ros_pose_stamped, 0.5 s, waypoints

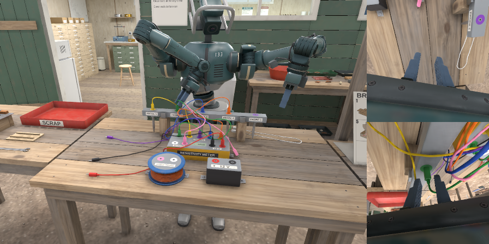R 288 -118 172, 28 -50 -82, 87 49 -1, 26. L 466 316 251, -7 -16 -98, -94 33 1, 30. Base. Camera 1358 61 539, -91 -13 -40, -15 99 0
right_pose: {position: {x: 0.2880, y: -0.1183, z: 0.1716}, orientation: {x: 0.480, y: 0.824, z: -0.154, w: 0.258}}
right_gripper: {position: 0.0261}
left_pose: {position: {x: 0.4662, y: 0.3164, z: 0.2511}, orientation: {x: 0.576, y: -0.812, z: 0.048, w: 0.074}}
left_gripper: {position: 0.0298}
base: {forward: 0.0000, left: 0.0000, turn_left: 0.000}

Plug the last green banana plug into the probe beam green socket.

right_pose: {position: {x: 0.2918, y: -0.1463, z: 0.2403}, orientation: {x: 0.697, y: 0.680, z: -0.167, w: 0.158}}
left_pose: {position: {x: 0.4623, y: 0.2684, z: 0.2164}, orientation: {x: 0.807, y: -0.586, z: 0.041, w: 0.064}}
